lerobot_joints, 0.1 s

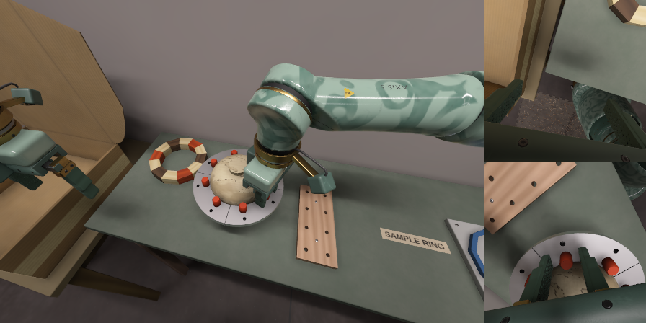R joints 114 16 -91 112 -118 107 0, 452 -9 97, -1 1 -100, -88 48 1, 36. L joints 136 91 -100 137 150 -129 94, 379 370 148, 0 0 -100, 0 -100 0, 110. Torso joints 168. Base. Camera 249 12 430, 65 10 -76, 15 -99 0
{"right_j1.pos": 113.7, "right_j2.pos": 16.0, "right_j3.pos": -90.7, "right_j4.pos": 111.5, "right_j5.pos": -118.5, "right_j6.pos": 107.3, "right_j7.pos": -0.3, "right_grip.pos": 33, "left_j1.pos": 136.5, "left_j2.pos": 91.1, "left_j3.pos": -99.8, "left_j4.pos": 136.6, "left_j5.pos": 149.8, "left_j6.pos": -129.5, "left_j7.pos": 93.7, "left_grip.pos": 100, "t1.pos": 167.6, "forward.pos": 0.0, "left.pos": 0.0, "turn_left.pos": 0.0}

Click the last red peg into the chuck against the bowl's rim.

{"right_j1.pos": 113.7, "right_j2.pos": 16.0, "right_j3.pos": -90.7, "right_j4.pos": 111.6, "right_j5.pos": -118.5, "right_j6.pos": 107.3, "right_j7.pos": -0.3, "right_grip.pos": 33, "left_j1.pos": 136.5, "left_j2.pos": 91.1, "left_j3.pos": -99.8, "left_j4.pos": 136.6, "left_j5.pos": 149.8, "left_j6.pos": -129.5, "left_j7.pos": 93.7, "left_grip.pos": 100, "t1.pos": 167.8, "forward.pos": 0.2, "left.pos": 0.1, "turn_left.pos": 0.0}
